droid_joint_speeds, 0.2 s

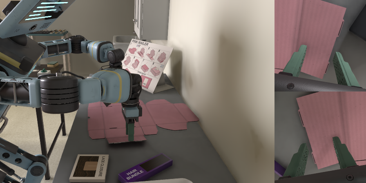R joints 135 41 -106 91 94 -85 49, 573 -257 43, -1 -10 -100, -1 100 -10, 47. L joints 129 39 -97 92 89 -90 53, 572 239 42, 0 11 -99, -1 99 11, 50. Torso joints 283. Base. Camera 437 -1087 538, 18 92 -35, 98 -18 2

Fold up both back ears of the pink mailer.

[-0.07, 0.17, 0.27, -0.23, 0.33, 0.14, -0.41, 0.60, -0.06, 0.18, 0.27, -0.20, 0.30, 0.20, -0.39, 0.60, 0.000, 0.000, 0.000, 0.00]
